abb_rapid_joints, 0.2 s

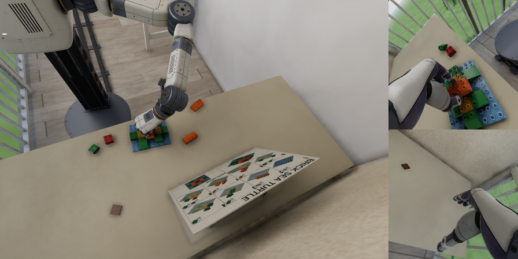R joints 97 35 -82 118 -116 92 -100, 514 -79 245, 0 0 -100, 100 0 0, 96, tips 15 -12 123, 21 106 124, 4 106 125, -13 107 122, -28 104 102. L joints 71 70 -85 91 120 -67 -79, 483 337 50, 0 0 -100, -3 100 0, 16, tips 15 -24 124, 16 -65 125, 6 -45 63, -10 -43 56, -22 -42 51. Torso joints 605. Base. Camera 853 347 738, -42 23 -88, 28 95 11
T_ROB_R: MoveAbsJ [96.8,35.4,-82.1,118.0,-116.3,92.4,-99.7], vmax, fine, tool0;
T_ROB_R: g_MoveTo 96.0;
T_ROB_R: Set_thumb [14.9,-12.0,123.1];
T_ROB_R: Set_index [21.1,105.6,124.2];
T_ROB_R: Set_middle [3.9,106.3,125.3];
T_ROB_R: Set_ring [-12.6,106.7,121.6];
T_ROB_R: Set_little [-28.2,104.3,102.2];
T_ROB_L: MoveAbsJ [71.2,70.1,-84.5,91.1,120.4,-66.6,-78.8], vmax, fine, tool0;
T_ROB_L: g_MoveTo 15.9;
T_ROB_L: Set_thumb [15.0,-24.0,124.3];
T_ROB_L: Set_index [15.8,-64.8,125.3];
T_ROB_L: Set_middle [6.2,-45.2,62.7];
T_ROB_L: Set_ring [-10.1,-43.2,56.3];
T_ROB_L: Set_little [-21.8,-41.6,50.9];
Set_torso [605.3];
Set_base [0.0,0.0,0.0];

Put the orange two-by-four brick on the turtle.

T_ROB_R: MoveAbsJ [96.8,35.3,-82.2,117.8,-116.3,92.4,-99.8], vmax, fine, tool0;
T_ROB_L: MoveAbsJ [70.4,69.6,-84.7,90.4,120.4,-66.0,-79.5], vmax, fine, tool0;
T_ROB_L: g_MoveTo 0.5;
T_ROB_L: Set_thumb [17.0,-44.0,119.1];
T_ROB_L: Set_index [18.5,-46.0,119.2];
T_ROB_L: Set_middle [6.2,-44.5,62.6];
T_ROB_L: Set_ring [-10.4,-42.6,56.1];
T_ROB_L: Set_little [-21.3,-41.0,50.9];
Set_base [0.1,0.0,0.0];
